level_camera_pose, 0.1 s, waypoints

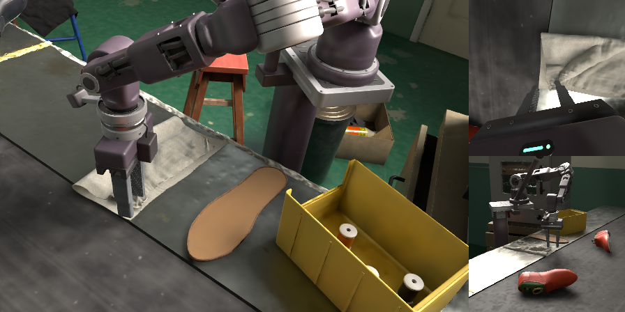R -107 569 547, 5 100 -2, 22 1 98, 40. Camera 1380, 7 64 77, 99 -11 0
R473642387505600498522501598040

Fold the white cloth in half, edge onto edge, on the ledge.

R474638387505600499520500598040
